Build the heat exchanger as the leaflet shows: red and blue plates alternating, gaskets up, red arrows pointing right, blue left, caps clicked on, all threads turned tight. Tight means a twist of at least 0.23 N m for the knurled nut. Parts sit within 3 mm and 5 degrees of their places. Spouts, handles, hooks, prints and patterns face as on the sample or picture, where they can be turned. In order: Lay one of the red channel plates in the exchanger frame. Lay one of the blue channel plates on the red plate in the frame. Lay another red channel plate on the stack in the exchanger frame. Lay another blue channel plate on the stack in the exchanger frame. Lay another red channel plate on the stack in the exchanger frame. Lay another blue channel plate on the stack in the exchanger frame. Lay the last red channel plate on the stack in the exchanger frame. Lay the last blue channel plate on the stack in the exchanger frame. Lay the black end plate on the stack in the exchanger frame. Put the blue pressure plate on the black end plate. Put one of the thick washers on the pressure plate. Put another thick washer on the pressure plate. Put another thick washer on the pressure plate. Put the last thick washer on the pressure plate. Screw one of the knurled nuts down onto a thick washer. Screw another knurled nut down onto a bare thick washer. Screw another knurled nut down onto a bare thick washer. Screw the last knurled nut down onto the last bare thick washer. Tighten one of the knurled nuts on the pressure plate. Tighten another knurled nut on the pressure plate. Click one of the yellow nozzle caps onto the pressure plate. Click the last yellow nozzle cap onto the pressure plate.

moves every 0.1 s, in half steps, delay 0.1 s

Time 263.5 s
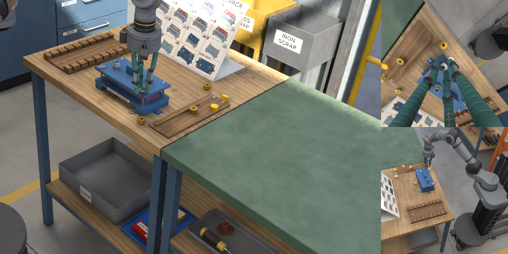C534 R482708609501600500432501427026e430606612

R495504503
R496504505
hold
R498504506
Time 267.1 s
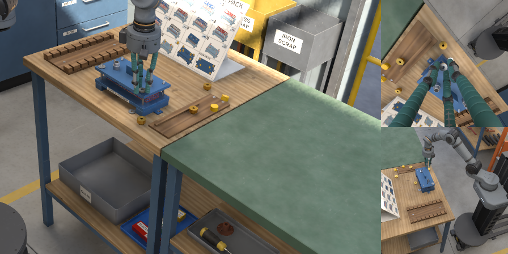C534 R481708609501600500432501427026e430606611

R498504501
R495504503
hold
R497506503
R497504503
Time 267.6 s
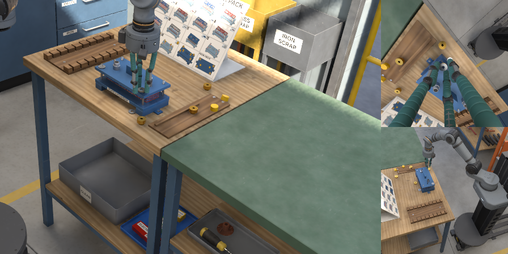C534 R481708609501600500432501427026e430605612

R496504505
R498504506
R498506506
R500504506
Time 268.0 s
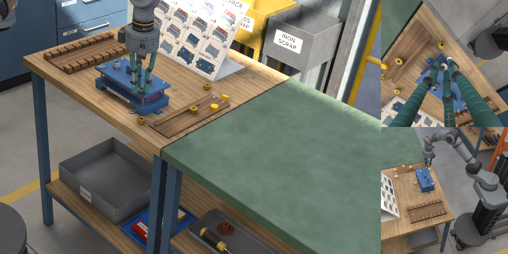C534 R480708609500600500432500427026e429605612

hold
R500504506
R500504506
R503504505
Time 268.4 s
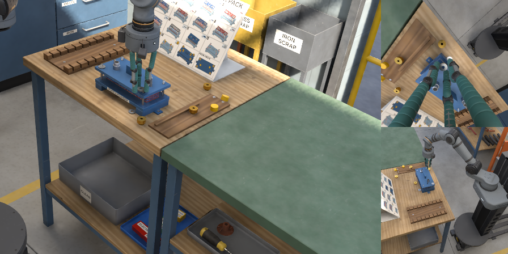C534 R480708610500600500432500427026e429605612

hold
R503504505
R503506505
R503504503
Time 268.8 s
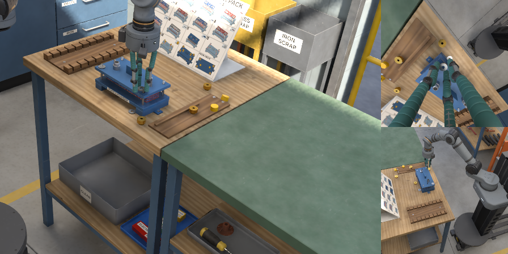C534 R480708611500600500432500427026e430605613

R505504504
hold
R504506501
R504504501
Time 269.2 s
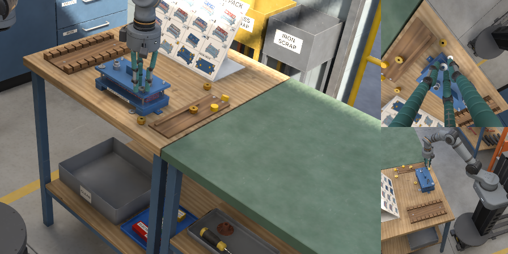C534 R481708611500600500432500427026e430606613

R506504502
R506504500
R504504499
R505504497
